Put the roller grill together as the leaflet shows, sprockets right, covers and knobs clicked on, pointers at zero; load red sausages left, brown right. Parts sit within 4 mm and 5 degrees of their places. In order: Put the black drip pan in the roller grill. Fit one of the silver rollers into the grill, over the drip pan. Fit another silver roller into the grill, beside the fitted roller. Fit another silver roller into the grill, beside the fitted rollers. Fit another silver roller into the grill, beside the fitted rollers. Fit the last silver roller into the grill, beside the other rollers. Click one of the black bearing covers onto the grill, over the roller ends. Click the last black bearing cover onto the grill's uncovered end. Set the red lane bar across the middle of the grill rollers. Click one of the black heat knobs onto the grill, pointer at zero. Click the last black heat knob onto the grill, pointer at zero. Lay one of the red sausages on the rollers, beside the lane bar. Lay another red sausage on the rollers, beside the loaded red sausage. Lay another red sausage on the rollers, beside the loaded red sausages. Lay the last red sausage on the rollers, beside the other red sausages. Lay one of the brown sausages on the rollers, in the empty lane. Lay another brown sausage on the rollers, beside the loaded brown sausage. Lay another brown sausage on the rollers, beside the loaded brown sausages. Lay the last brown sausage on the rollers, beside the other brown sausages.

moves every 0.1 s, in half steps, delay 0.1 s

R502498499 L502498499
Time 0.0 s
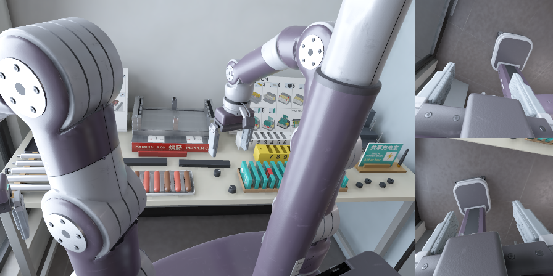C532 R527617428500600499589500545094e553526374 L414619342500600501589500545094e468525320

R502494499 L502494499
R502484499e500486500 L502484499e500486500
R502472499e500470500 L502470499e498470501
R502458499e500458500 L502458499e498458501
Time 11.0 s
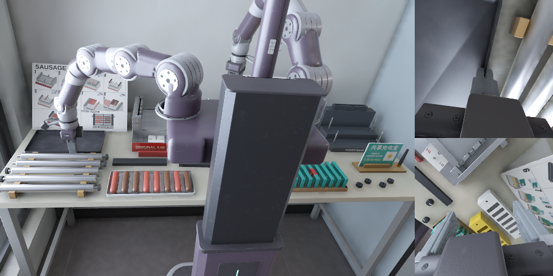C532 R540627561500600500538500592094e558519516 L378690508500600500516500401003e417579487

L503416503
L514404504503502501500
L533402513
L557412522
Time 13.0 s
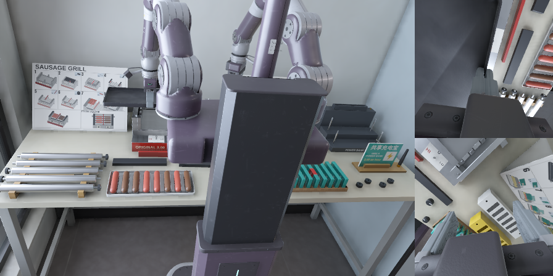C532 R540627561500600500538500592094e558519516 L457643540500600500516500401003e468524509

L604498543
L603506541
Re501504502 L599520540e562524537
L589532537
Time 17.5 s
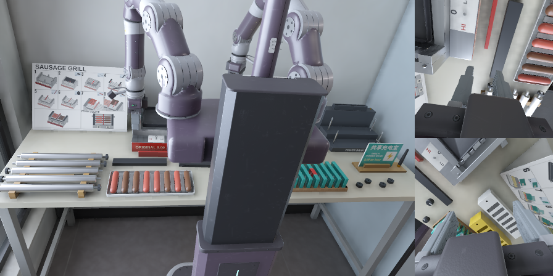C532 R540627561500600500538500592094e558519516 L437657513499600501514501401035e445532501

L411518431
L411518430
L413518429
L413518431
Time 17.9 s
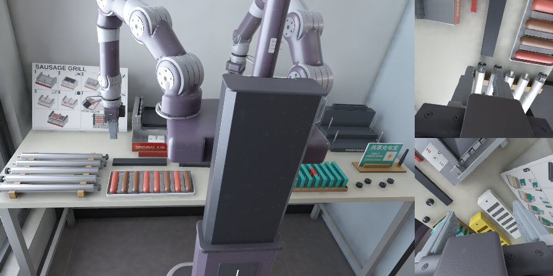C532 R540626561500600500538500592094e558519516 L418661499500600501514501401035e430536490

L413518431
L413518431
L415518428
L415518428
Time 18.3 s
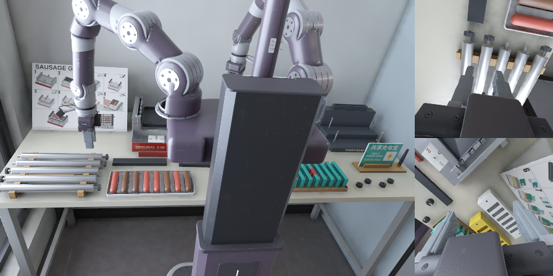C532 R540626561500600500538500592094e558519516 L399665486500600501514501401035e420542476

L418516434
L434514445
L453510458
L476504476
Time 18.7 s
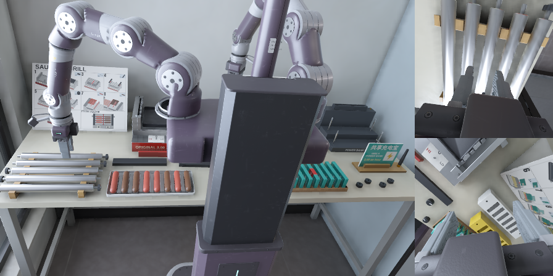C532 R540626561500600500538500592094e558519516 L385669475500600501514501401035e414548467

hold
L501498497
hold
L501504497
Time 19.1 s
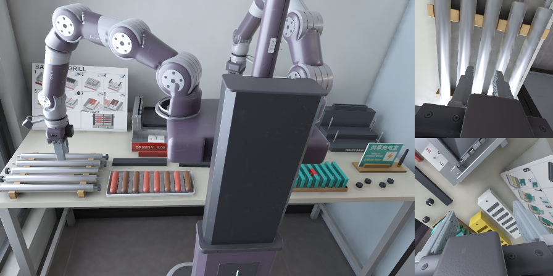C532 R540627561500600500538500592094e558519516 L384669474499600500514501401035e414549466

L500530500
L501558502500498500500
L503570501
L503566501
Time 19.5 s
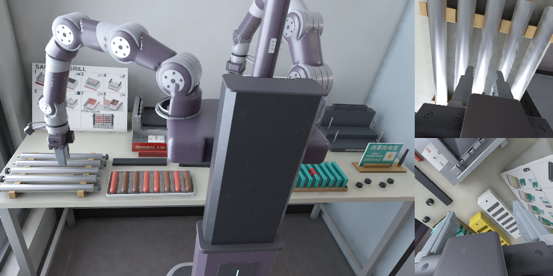C532 R540626561500600500538500592094e558519516 L383679474500600500515500401035e412558467

L502552499
L502538499
L501518497
L504504499
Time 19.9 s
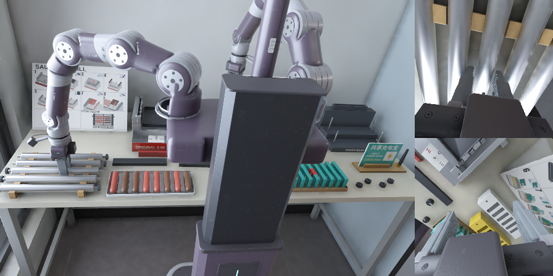C532 R540626561500600500538500592094e558519516 L383688474499600500515500401035e411567467

hold
L502498499
hold
L501498497501500502465
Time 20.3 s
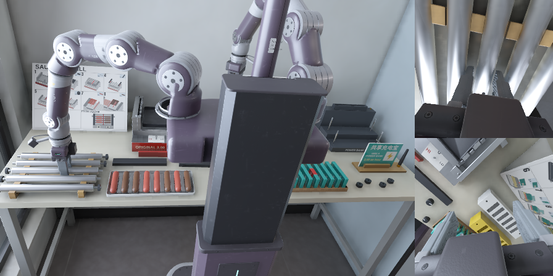C532 R540627561500600500538500592094e558519516 L383688474499600500515500401035e411567467

hold
L502496499500500500500
hold
hold
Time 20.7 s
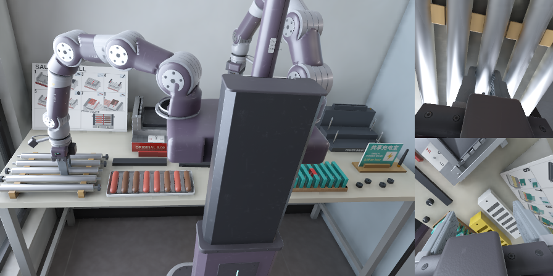C532 R540626561500600500538500592094e558519516 L383688474499600500515500401027e411567467

hold
L502470499
L503442501
L509426510501492502500
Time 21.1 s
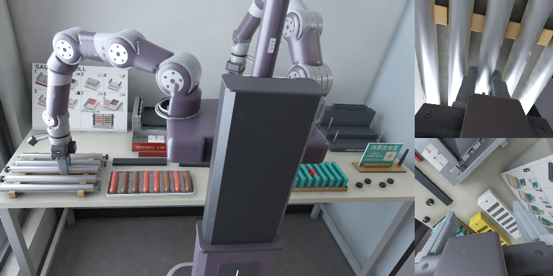C532 R540626561500600500538500592094e558519516 L383682475499600500515501401027e411561467

L519426521500482500500
L528438535500472500500
L531452545503464501500
L534460548503462501500
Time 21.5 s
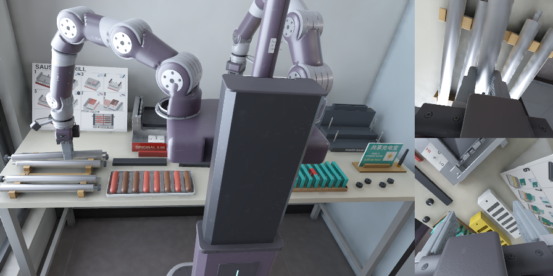C532 R540627561500600500538500592094e558519516 L388670481497600501534502406027e416549472

L536460547503462501500
L537460549503462501500
L537460549503460501500
L538460549503462501500
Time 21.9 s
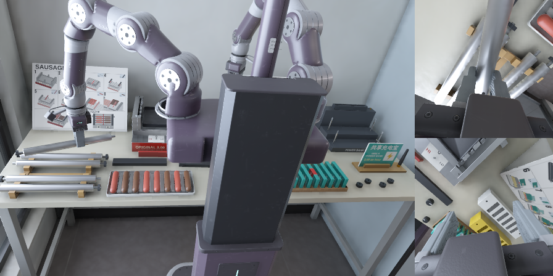C532 R540626561500600500538500592094e558519516 L396662492496600502559504419027e422541479

L538460549504462501500
L537460549504462501500
L537460549504460499500
L537462549504462499500
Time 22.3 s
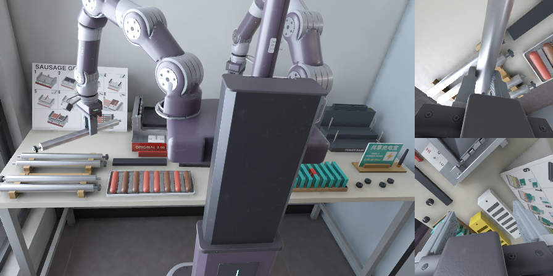C532 R540627561500600500538500592094e558519516 L403655502495600503579506439027e429533486

L537464549504462501500
L537468549504462501500
L537474549504462499500
L537478549504462499500
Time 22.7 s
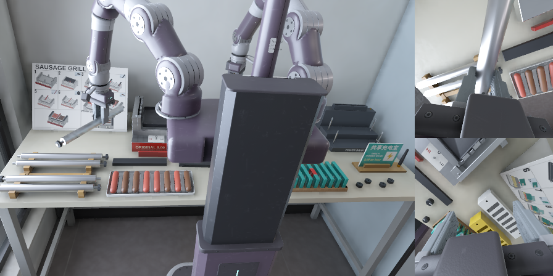C532 R540627561500600500538500592094e558519516 L411649513494600504593507464027e437528491

L535480550506462498500
L537480549506462498500
L536480547506462498500
L537480549504462499500
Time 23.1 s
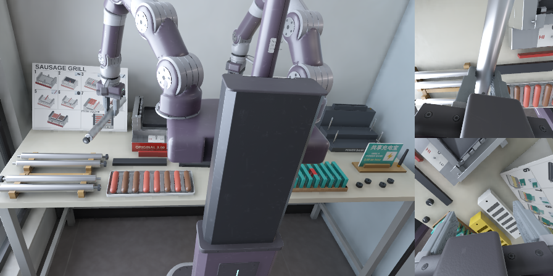C532 R540627561500600500538500592094e558519516 L418645523494600506600506492027e443526496

L537482549506462498500
L537482549506462498500
L536482547506462498500
L536480547505462496500
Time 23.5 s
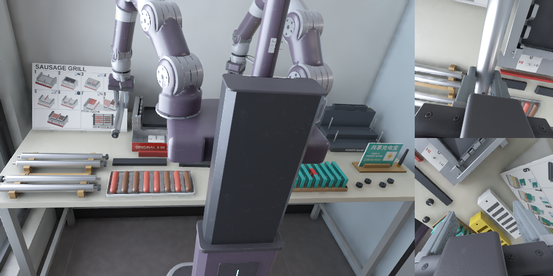C532 R540627561500600500538500592094e558519516 L426642534493599508598505521027e450525500

L537480549505462496500
L537480549505462496500
L537480549505464496500
L538480549507462496500
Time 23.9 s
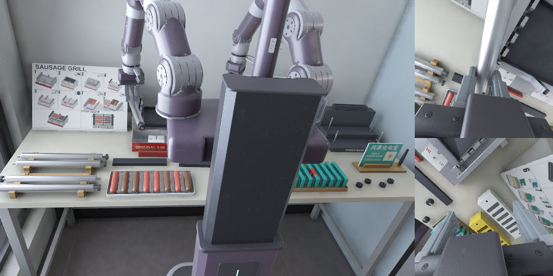C532 R540627561500600500538500592094e558519516 L433638544494599510588501548027e456524504

L538482549507462496500
L536484547505462494500
L536486547505462494500
L536488547505464494500
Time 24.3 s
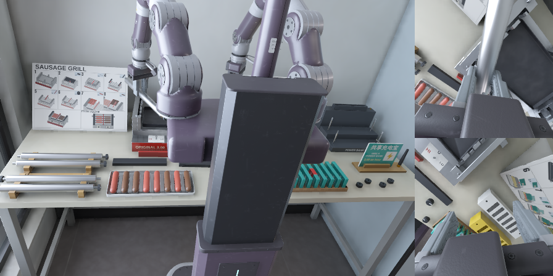C532 R540627561500600500538500592094e558519516 L441636554495599512571496571027e461525508

L538490549506464494500
L538492547506464494500
L537492549506462494500
L537492549505462494500
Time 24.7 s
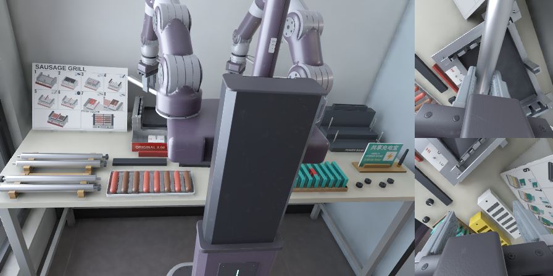C532 R540627561500600500538500592094e558519516 L449634565495599514549490587027e466527511

L536494547505462494500
L536498547504462492500
L536506547506462492500
L538522547506464492500
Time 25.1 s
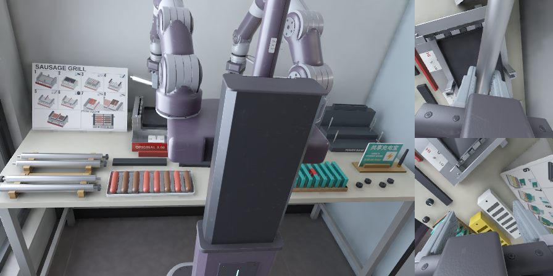C532 R540627561500600500538500592094e558519516 L456635575496599515521486597027e471532516

L535536545506464492500
L535550545504464492500
L533558544505466494500
L527556533505472494500
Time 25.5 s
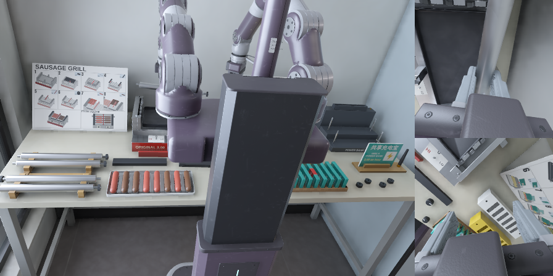C532 R540627561500600500538500592094e558519515 L463645585497599517494483598027e474544523

L519544519505482496500
L509524508
hold
hold
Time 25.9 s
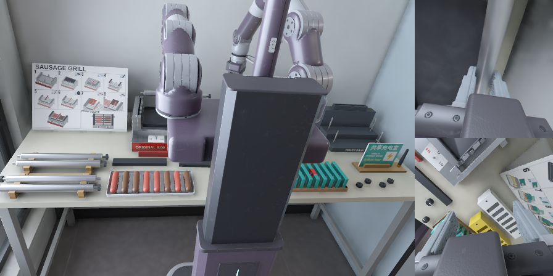C532 R540627561500600500538500592094e558519515 L466651589497598518486481597027e475550525

hold
L501496497499500498500
hold
L499508496
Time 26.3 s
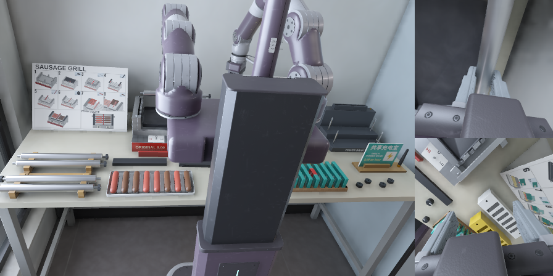C532 R540627561500600500538500592094e558519516 L466651589498598518486482597027e475550525

L499528496499500498500
L499544496
L499550498
L501546497502500499500
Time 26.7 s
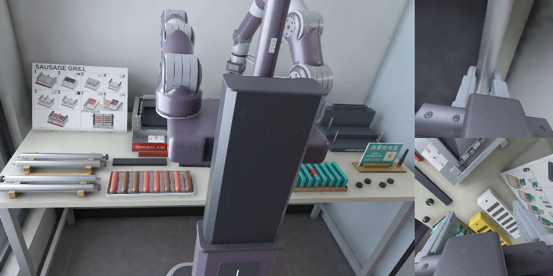C532 R540627561500600500538500592094e558519515 L465660588499598517486483597027e474557527

L501538497
L501524497
hold
L501498497
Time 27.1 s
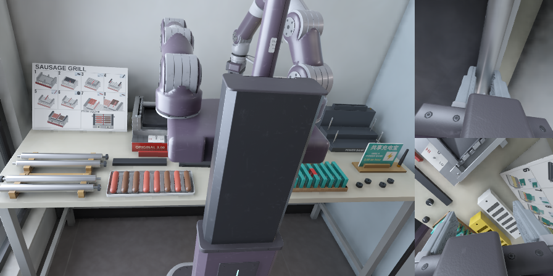C532 R540627561500600500538500592094e558519515 L465666588499598518486482597027e474562527

hold
hold
L501498497500500500510
L501498497500500500506
hold
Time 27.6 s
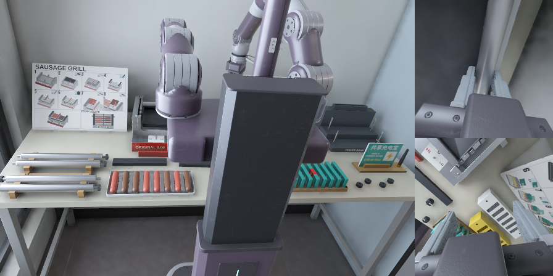C532 R540627561500600500538500592094e558519515 L465666588498598518486482597037e474563527

hold
L503482495
L504454492
L495432485
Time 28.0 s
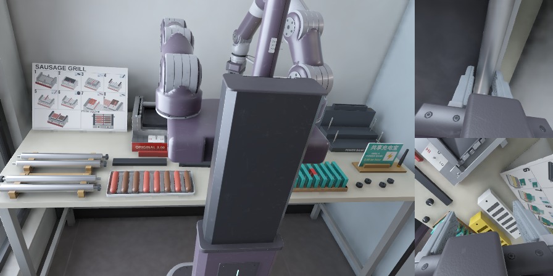C532 R540627561500600500538500592094e558519516 L465664588499598518486482597033e474559527

L480422471
L459438450498500501500
L438468429494500502500
L423492415492500502500
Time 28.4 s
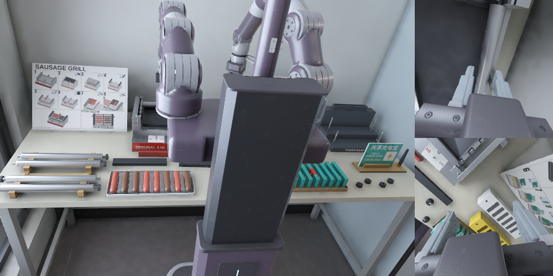C532 R540627561500600500538500592094e558519516 L459651581498598518486482597033e470544522

L420500412492500502500
L421500410
L421500410495498504500
L421500410493498504500
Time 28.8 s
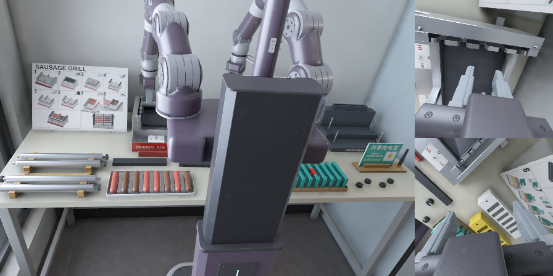C532 R540627561500600500538500592094e558519516 L442651564497599515486485598033e459538515

L421502410492500502500
L421506410492500500500
L421512410492500500500
L421516410
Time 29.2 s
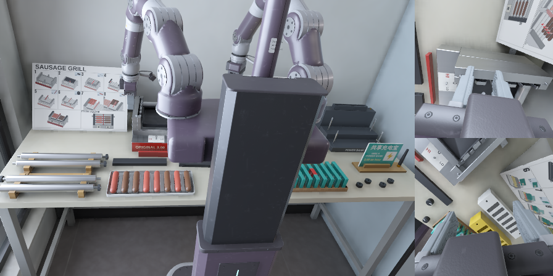C532 R540626561500600500538500592094e558519516 L425652546495599510486489598033e447537507

Re499504503 L424520411494500502500e439510465
L424522411494498502500
L424522413494498500500
L424522411494500500500
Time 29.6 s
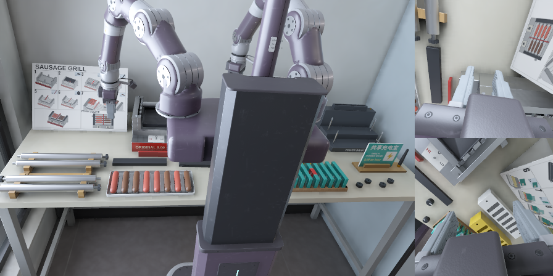C532 R540627561500600500538500592094e558519516 L408656528495600507486492599033e434540498

L424522411494500500500
L424522411496500499500
L424524411496500499500
L424524411496500499500
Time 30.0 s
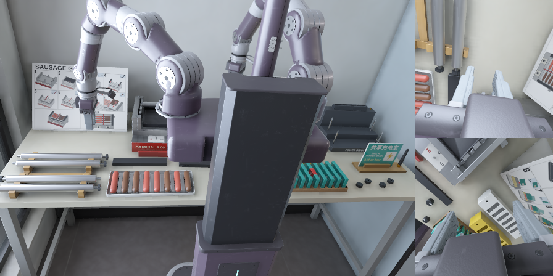C532 R540626561500600500538500592094e558519516 L391661511496600504486496599033e423546487

L426522412497500499500
L426522412497500499500
L427522414497498497500
L436520424
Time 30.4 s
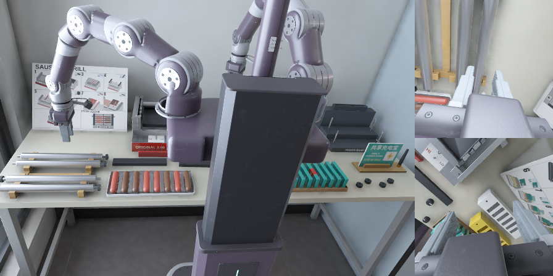C532 R540626561500600500538500592094e558519516 L375666494499600502486498599033e414555475

L449514437497500499500
L468508458
hold
L498500494
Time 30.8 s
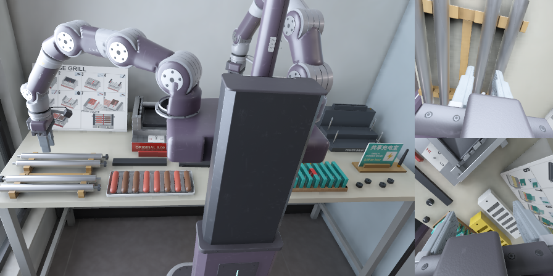C532 R540626561500600500538500592094e558519516 L366669483500600501486499599033e411561470

hold
hold
L502528499
L502558499499498503500
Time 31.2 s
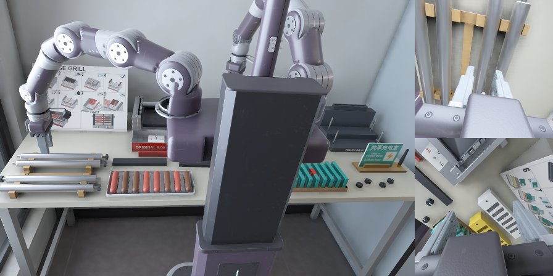C532 R540627561500600500538500592094e558519516 L365670483500600501486499599033e411563470

L502570499
L500562500501500502500
L502550499
L504536499
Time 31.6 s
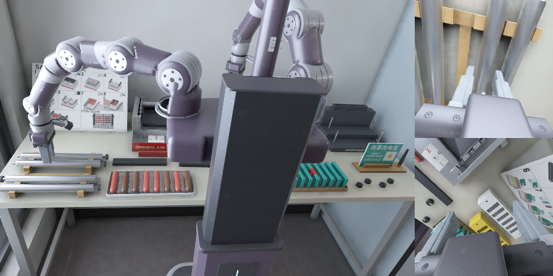C532 R540627561500600500538500592094e558519516 L365684483500600500485500599033e411576470

L504518499
hold
hold
L502498499500500500467
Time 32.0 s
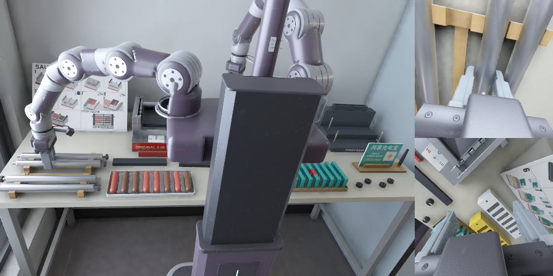C532 R540626561500600500538500592094e558519516 L365688483499600500485500599033e411579470

hold
hold
hold
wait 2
L501472497
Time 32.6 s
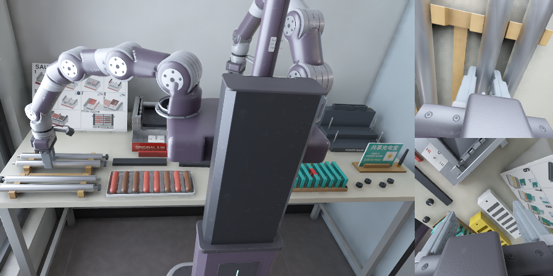C532 R540627561500600500538500592094e558519516 L365688483499600500485500599027e411579470

L504446501
L514426510501500502500
L529424525501500504500
L547428544504500505500
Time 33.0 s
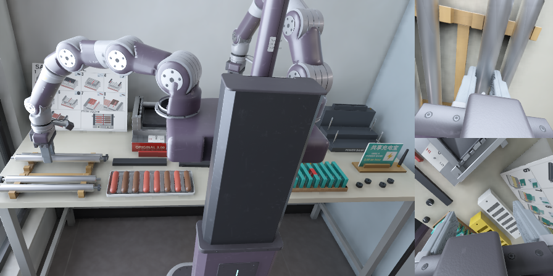C532 R540626561500600500538500592094e558519516 L367677485497600501485499599027e412564472

L562436558504500505500
L567440567504500507500
L570442568506500506500
L570442568506502506500
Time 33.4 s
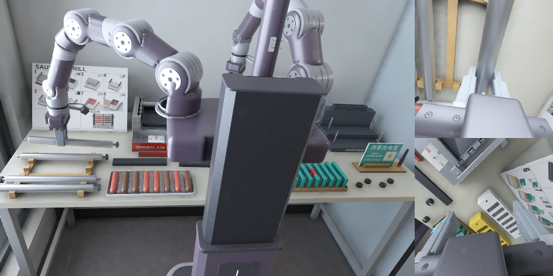C532 R540627561500600500538500592094e558519516 L379665497491600503485495599027e419547480

L569442566506502506500
L572442568509500508500
L572442568510500505500
L572442568510502505500
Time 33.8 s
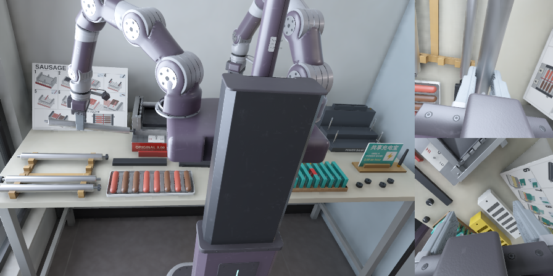C532 R540627561500600500538500592094e558519516 L394654511485599509486489598027e431534488

L570444568510502505500
L573454571512502505500
L578464576513500502500
L581476577515500502500
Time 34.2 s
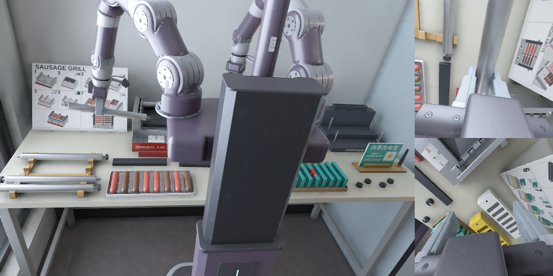C532 R540627561500600500538500592094e558519516 L408644525482597517487481597027e443526494

L583486579515502502500
L587496582515502500500
L589500583515502500500
L590502585516502499500
